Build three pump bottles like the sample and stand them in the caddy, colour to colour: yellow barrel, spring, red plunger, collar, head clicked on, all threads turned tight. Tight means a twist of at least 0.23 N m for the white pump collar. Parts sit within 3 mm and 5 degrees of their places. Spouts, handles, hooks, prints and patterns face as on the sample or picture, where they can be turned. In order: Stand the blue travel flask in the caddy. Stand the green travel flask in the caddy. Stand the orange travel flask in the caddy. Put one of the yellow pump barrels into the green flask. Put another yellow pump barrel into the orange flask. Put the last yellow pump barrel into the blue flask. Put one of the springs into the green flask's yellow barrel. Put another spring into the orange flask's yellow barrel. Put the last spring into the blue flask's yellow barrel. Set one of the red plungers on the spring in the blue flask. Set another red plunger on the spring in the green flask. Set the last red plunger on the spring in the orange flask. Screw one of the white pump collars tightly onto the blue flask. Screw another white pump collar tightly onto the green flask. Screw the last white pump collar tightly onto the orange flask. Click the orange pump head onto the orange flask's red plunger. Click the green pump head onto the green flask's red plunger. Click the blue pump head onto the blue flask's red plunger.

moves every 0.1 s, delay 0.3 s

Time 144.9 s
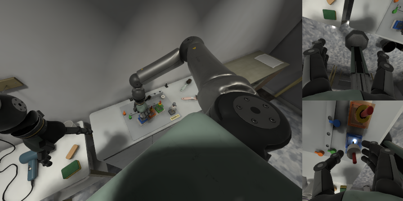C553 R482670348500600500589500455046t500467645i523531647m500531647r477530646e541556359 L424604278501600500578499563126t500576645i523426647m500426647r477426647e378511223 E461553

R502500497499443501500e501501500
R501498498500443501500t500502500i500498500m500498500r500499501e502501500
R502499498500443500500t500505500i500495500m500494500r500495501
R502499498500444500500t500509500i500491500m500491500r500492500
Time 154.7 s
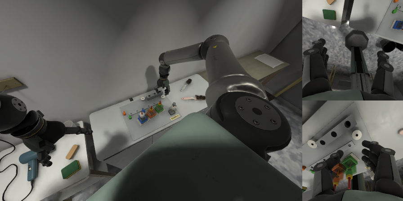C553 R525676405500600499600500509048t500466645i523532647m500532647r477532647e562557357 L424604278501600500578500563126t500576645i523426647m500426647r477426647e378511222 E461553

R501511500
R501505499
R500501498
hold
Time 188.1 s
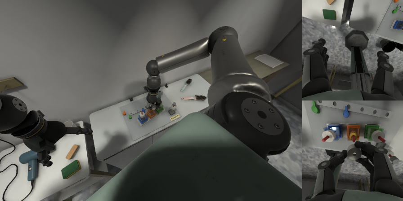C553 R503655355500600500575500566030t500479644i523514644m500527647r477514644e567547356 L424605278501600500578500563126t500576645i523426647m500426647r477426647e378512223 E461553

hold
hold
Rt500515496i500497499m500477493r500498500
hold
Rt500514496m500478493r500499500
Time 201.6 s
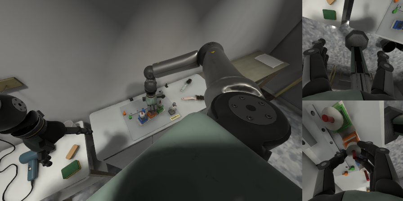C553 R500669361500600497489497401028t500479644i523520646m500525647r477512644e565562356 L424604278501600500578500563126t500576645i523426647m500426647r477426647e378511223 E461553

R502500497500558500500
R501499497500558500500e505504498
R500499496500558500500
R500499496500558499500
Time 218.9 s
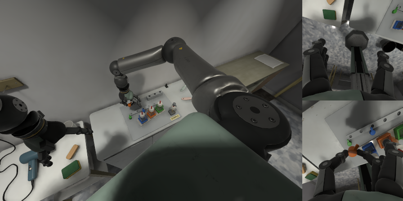C553 R462657362502600500600498498016t500482644i523579644m500516646r477579645e530555358 L424605278501600500578499563126t500576645i523426647m500426647r477426647e378512223 E461553

R528488498500542500500t500529484m500457471e527489501
R530491498500542500500t500530484m500456471e529493500
R529491498500541499500m500456470e529497500
R529492498500542499500
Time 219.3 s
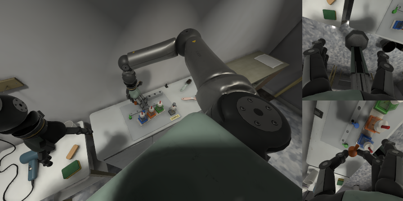C553 R475651361502600499580498440016t500482644i523578645m500516646r477578645e542548359 L424605278501600500578499563126t500576645i523426647m500426647r477426647e378512223 E461553

R529495497500542500500
R529497497500541500500
R526498498500538500500
R522500498500533499500
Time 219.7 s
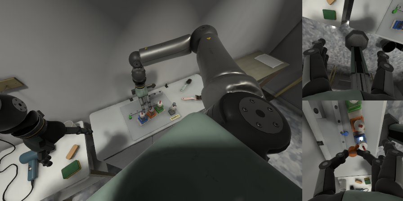C553 R489647361500600498522498402016t500483644i523578645m500516646r477578645e556548358 L424605278501600500578499563126t500576645i523426647m500426647r477426647e378512223 E461553

R515503498500523499500
R509505498500514500500
R504504498t500527486m500458473r500499500
R501503498t500522490i500497501m500465481r500497501
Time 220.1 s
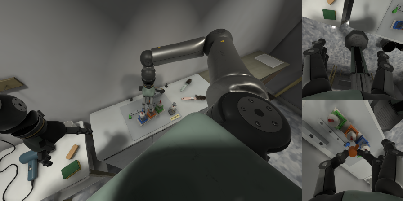C553 R497647361500600498477498403016t500483644i523578645m500516646r477578645e566550356 L424604278501600500578500563126t500576645i523426647m500426647r477426647e377512223 E461553

R500501499500500500500t500516494i500495502m500473487r500496502
R500500499t500513495i500497501m500477490r500497501
Ri500500501r500499500
Ri500502499r500501499
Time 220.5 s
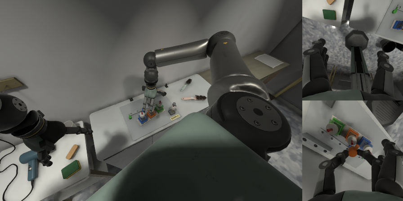C553 R499649360499600498469498405016t500482644i523577645m500516646r477577646e567551356 L424605278501600500578500563126t500576645i523426647m500426647r477426647e378512223 E461553

hold
hold
Ri500502499r500502499
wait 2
R502503498499501500500
R503508498498501501500
R502515499e499504500
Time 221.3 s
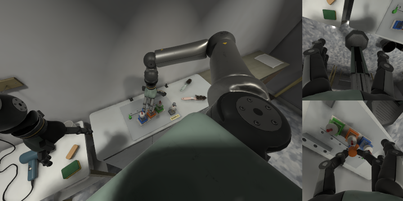C553 R499649361499600498469498405017t500482644i523577645m500516646r477577645e567551356 L424605278501600500578500563126t500576645i523426647m500426647r477426647e378512223 E461553

R501518499e495504501
R500516498
R500511498
R500506498
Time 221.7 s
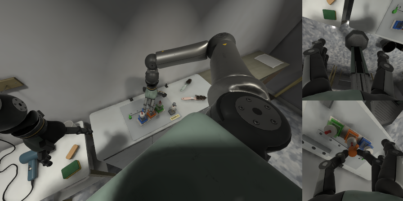C553 R500656360498600496468495405017t500482644i523577645m500516646r477577645e567553356 L424605278501600500578500563126t500576645i523426647m500426647r477426647e378512223 E461553

R500503499t500516494m500475488
Rt500519492m500471485
Rt500522490m500466481
Rt500525488m500463478
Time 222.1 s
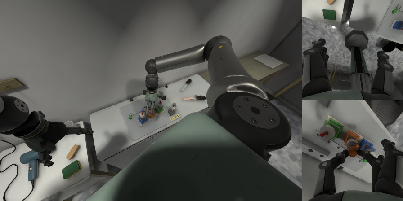C553 R500659360498600496468496405017t500482644i523577645m500516646r477577645e566555356 L424606278501600500578499563126t500576645i523426647m500426647r477426647e378512224 E461553

Rt500528486m500459474
Rt500530483m500456470
Rt500530484
hold
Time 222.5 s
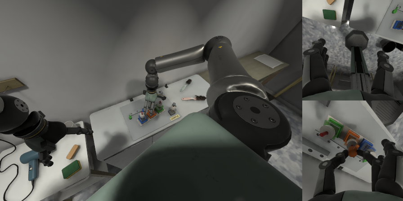C553 R500660361498600496468496405016t500482644i523577645m500516646r477577645e566555356 L424606278501600500578499563126t500576645i523426647m500426647r477426647e378512224 E461553

hold
R501503498500500502500
R502506498501500503500
R503507498501500504500
R503508498501500504500
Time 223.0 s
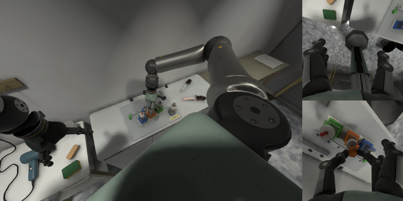C553 R500660361497600496468495405016t500483644i523577645m500516646r477577645e567555356 L424606278501600500578499563126t500576645i523426647m500426647r477426647e378512224 E461553

R503510498501500503500
R504511498501501503500
R503511498
R503510498500500500500
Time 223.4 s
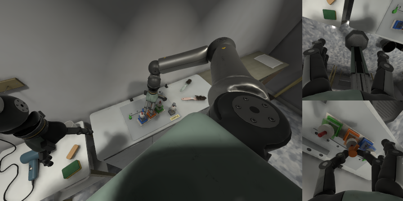C553 R499661361492600498469495405016t500483644i523577645m500516646r477577645e571556355 L424606278501600500578499563126t500576645i523426647m500426647r477426647e377512224 E461553

hold
hold
R503506499
hold
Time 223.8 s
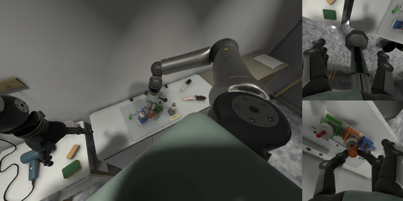C553 R500662361489599499468496405016t500483643i523577645m500516645r477577645e573557355 L423606279501600500578499563126t500576645i523426647m500426647r477426647e377512224 E461553

hold
hold
hold
hold
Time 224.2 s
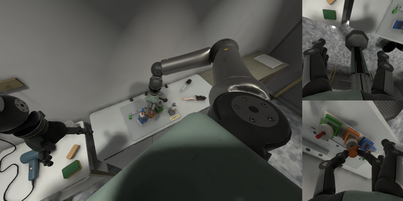C553 R500662361489599499468495405016t500483643i523577645m500517645r477577645e573557355 L424606278501600500578499563126t500576645i523426647m500426647r477426647e377512224 E461553

hold
hold
hold
hold
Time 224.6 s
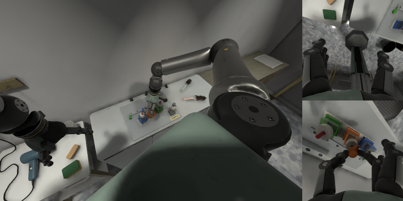C553 R500662361489599499468495405016t500483644i523577645m500516645r477577645e573557354 L424606278501600500578499563126t500576645i523426647m500426647r477426647e378512224 E461553

hold
hold
hold
hold
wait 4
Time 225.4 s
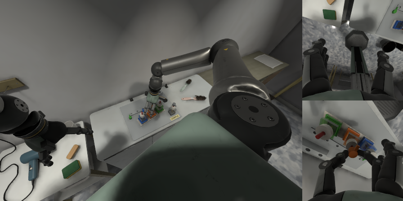C553 R500662361489599499468495405016t500483644i523577645m500517645r477577645e573557354 L424606278501600500578499563126t500576645i523426647m500426647r477426647e378512224 E461553

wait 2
R502501499t500526487m500461477
R501498499t500511496m500482493
R500498499t500500499m500499500
Rt500499500m500500501
Rm500500499
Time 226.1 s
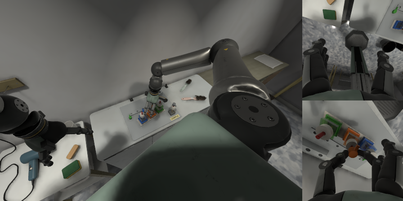C553 R500662361490599498468495405016t500482644i523577645m500517645r477577645e573557354 L424606278501600500578499563126t500576645i523426647m500426647r477426647e378512224 E461553

Rt500500499m500500499
Rt500498499i500502499m500501499r500502499
R500498499t500495500i500507497m500505500r500507497
Rt500493501i500513493m500506501r500513493
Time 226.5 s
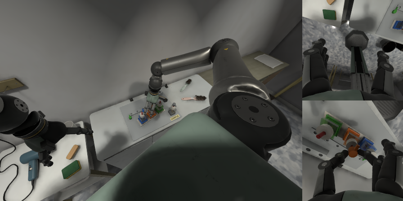C553 R500662360490599498468495405021t500480644i523577645m500519646r477577645e573557354 L424605278501600500578500563126t500576645i523426647m500426647r477426647e378512223 E461553

R500497499i500514492m500505501r500518490
R500491498t500497501i500513492r500516490
R498485498500501500500i500511492r500513491
R489481498500506500500i500509494r500507494
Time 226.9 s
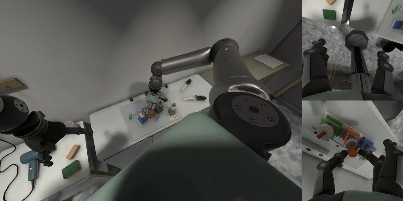C553 R500661360490599498468495405030t500476644i523585641m500523646r477585641e573556354 L424605278501600500578500563126t500576645i523426647m500426647r477426647e378512223 E461553

R480483496500511499500i500507494
R468492493500517498500i500505496r500502498
R458501492500523497500r500504496
R455510492499525496500i500504497r500504496
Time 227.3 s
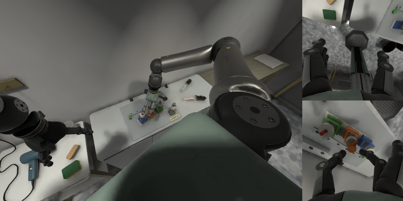C553 R497655360490599499462495407034t500474645i523599632m500525646r477601631e570555355 L424605278501600500578500563126t500576645i523426647m500426647r477426647e377512223 E461553

R457517493499525497500e445512506
R459522493499524498500i500503497r500504496e447513502
R461527492499523498500i500501499r500504496e449518498
R463532493499522498500
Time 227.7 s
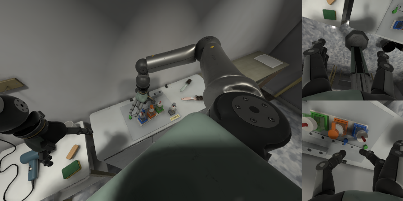C553 R480657357494600500434496425034t500474645i523601631m500525646r477600632e549558359 L424606278501600500578500563126t500576645i523426647m500426647r477426647e378512223 E461553

R467536493499519499500
R474539495499515500500
R483538496500510500500
R492529498500505500500
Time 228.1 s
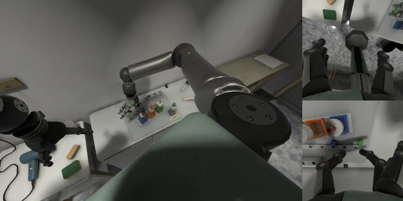C553 R462672354498600499411498454034t500474645i523603629m500525646r477599632e529567356 L424605278501600500578500563126t500576645i523426647m500426647r477426647e378512223 E461553

R498520498
R501510499
R501504500
hold
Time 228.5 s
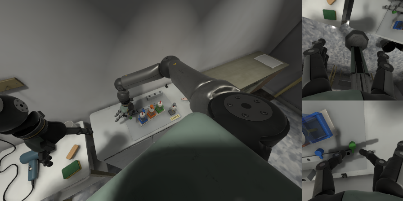C553 R457685354499600498407498463034t500474645i523603629m500525646r477599632e522576352 L424605278501600500578499563126t500576645i523426647m500426647r477426647e378512223 E461553

hold
hold
hold
hold
